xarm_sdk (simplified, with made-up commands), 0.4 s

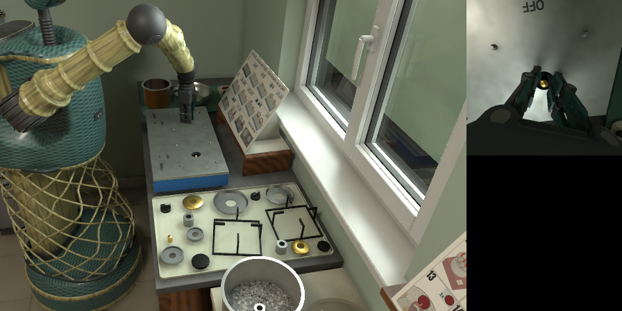R 472 257 104, 0 1 -100, -3 100 1, 24. Base. Camera 982 -1243 1006, -16 81 -57, 97 23 5
arm.set_servo_cartesian([471.5, 256.6, 104.3, 179.3, -0.2, -178.2])
arm.set_gripper_position(178)
base.move(0.0, 0.0, 0.0)

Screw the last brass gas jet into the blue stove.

arm.set_servo_cartesian([478.2, 228.6, 155.4, 179.3, -0.2, -172.8])
arm.set_gripper_position(368)
